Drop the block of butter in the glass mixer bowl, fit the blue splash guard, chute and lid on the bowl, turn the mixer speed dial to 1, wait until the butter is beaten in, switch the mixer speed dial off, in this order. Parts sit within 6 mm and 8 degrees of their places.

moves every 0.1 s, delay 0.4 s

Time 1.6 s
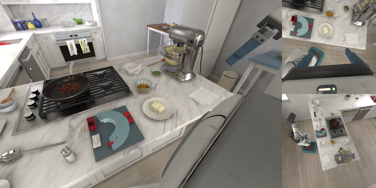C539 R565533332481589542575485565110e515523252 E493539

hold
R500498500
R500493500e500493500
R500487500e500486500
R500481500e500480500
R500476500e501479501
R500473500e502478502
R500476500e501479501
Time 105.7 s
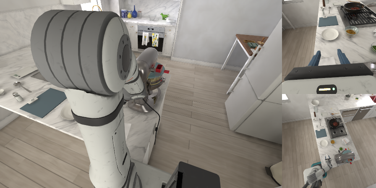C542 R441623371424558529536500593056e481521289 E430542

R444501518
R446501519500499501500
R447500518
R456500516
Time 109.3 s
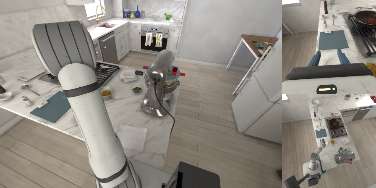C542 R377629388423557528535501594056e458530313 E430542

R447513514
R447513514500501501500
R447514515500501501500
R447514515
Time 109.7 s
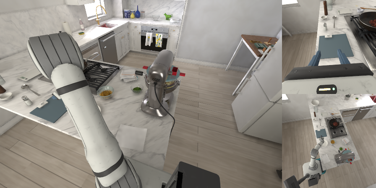C542 R358634394423557530536500593056e444538321 E430542

R447513515501501501500
R447513515501502501500
R447514516
R449516515
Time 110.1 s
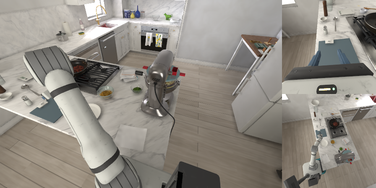C542 R333641400424557531537500593056e431550327 E430542

R458524513501501501500
R468532509
R482533506
R493526503
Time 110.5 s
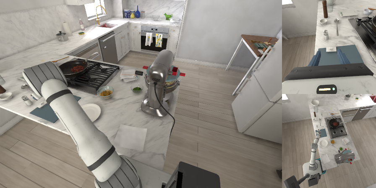C542 R312648406424557532539500592056e418565332 E430542

R500514501
hold
hold
hold
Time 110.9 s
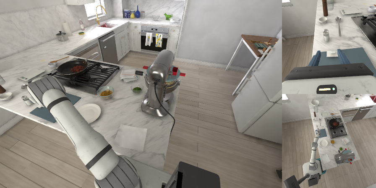C542 R306660407424556533539500592056e410579335 E430542

hold
R496507505500501500493
R491515510500502500500
R487523515500502500500
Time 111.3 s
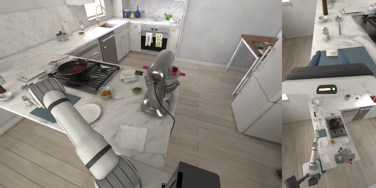C542 R306661407424556533539500592056e410580335 E430542

R486525517500502500500
R488524515500502500500
R489521511
R491517507
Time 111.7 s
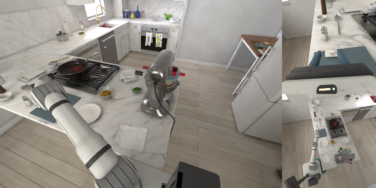C542 R302668412425556534541500591049e408587337 E430542

R494513504
R497507502
hold
hold
